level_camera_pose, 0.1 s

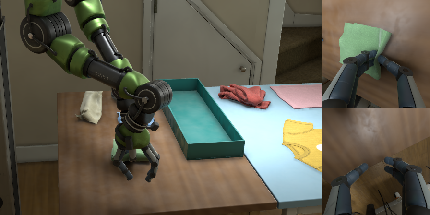R -34 691 1158, 17 99 3, 97 -16 -16, 37, tips 0 -27 145, 12 26 146, -12 26 146. L -68 761 1391, -2 93 36, 19 36 -92, 0, tips 0 11 145, 12 -6 147, -12 -6 147. Base. Camera 788, 1 39 92, 100 -4 0
R492673540517599503597484484037t500500500i500500500m500500500 L483690598498593536519536408000t500500500i500500500m500500500 B500500500

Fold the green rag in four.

R492673539 L483690597498594535519535408030t500516501i500480500m500480500
